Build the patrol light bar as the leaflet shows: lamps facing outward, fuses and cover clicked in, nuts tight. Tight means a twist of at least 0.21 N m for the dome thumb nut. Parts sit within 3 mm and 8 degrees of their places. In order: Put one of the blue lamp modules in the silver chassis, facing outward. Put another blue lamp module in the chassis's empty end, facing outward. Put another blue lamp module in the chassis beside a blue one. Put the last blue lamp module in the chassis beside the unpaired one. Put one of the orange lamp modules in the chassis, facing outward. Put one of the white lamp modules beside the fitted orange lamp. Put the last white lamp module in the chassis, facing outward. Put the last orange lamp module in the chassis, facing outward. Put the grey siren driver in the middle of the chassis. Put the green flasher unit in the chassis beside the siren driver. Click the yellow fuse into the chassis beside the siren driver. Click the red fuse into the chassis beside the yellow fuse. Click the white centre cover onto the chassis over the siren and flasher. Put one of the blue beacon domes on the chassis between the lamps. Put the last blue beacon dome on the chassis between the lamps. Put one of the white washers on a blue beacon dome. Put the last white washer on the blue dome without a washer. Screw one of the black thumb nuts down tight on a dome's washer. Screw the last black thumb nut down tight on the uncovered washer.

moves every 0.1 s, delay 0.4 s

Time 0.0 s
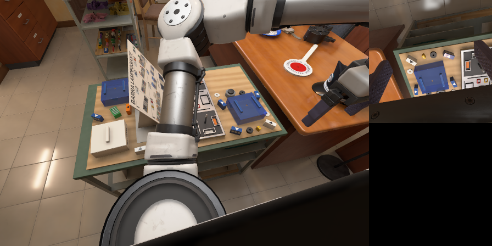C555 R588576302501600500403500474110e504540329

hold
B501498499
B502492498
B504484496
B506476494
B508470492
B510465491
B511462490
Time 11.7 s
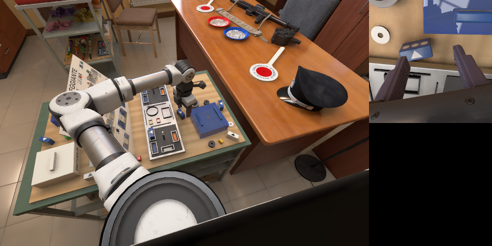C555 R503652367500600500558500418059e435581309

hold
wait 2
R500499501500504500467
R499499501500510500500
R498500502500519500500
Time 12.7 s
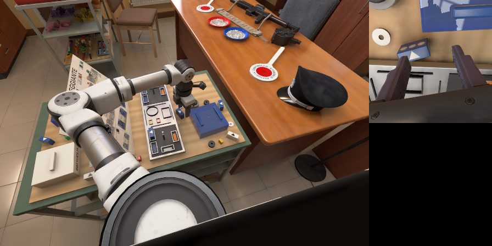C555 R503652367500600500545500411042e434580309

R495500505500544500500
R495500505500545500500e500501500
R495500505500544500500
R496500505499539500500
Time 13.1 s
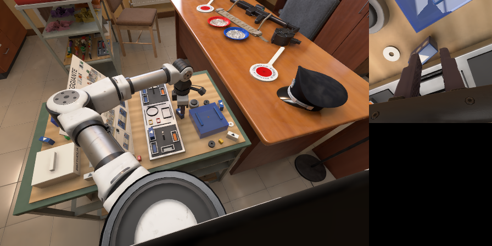C555 R501652370500600500491500400026e434579309

R497499504500533500500
R498500503500524500500
R498500502500515500500
R499500501500507500500
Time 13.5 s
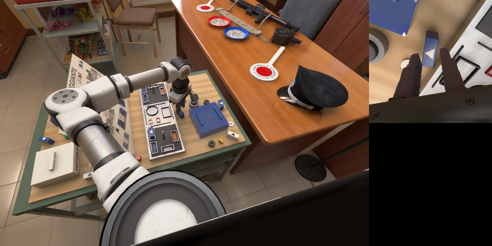C555 R499651372500600500435500424026e434578309

hold
hold
R500509500
R500517500
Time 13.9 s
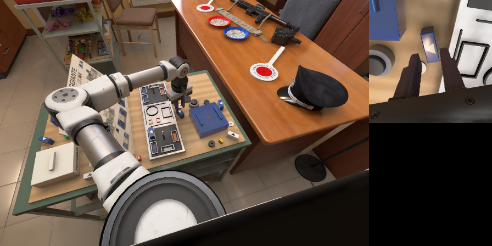C555 R498651373501600500418501442026e434578309

R501523500
R500522500500501500500
R500517500
R500511500500500500500
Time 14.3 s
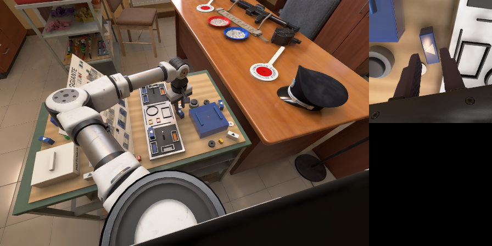C555 R498655372501600500418501442026e435580309

R500506500
hold
hold
R500499500500500500474
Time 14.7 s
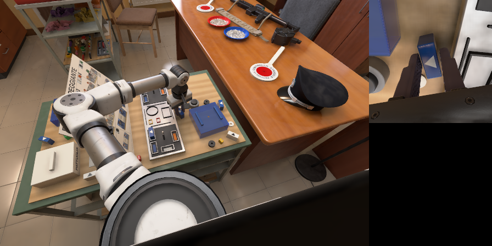C555 R498662373501600500418501443026e435583310

hold
hold
hold
hold
hold
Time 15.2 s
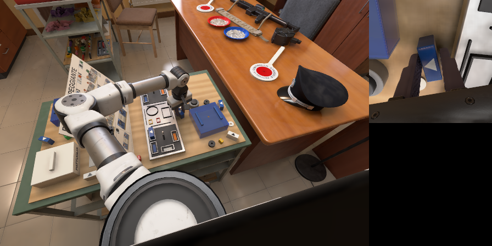C555 R498662373500600500418500443025e436583310

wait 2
R500493500
R500484501
R498469502500498500500
R496457503500494500500
R491449506500485500500e496478496
R485449511500476500500
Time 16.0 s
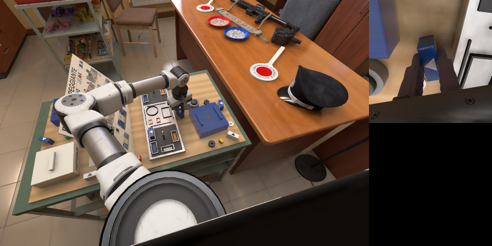C555 R498661373500600500418500443019e435582310

R478457516500466500500
R474467520500459500500
R472481521500456500500
R471492522500455500500
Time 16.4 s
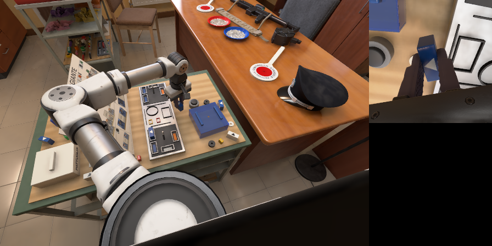C555 R496643374500600500427501431019e434573308

R470499522500454500500
R470500522500454500500
R471500522501454501500
R471500522501454501500
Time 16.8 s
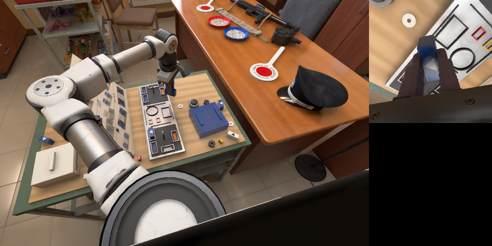C555 R485631382501600500477500403019e434568308

R471500522501454501500
R470500521500454500500
R471501521500455500500
R471504521501455500500
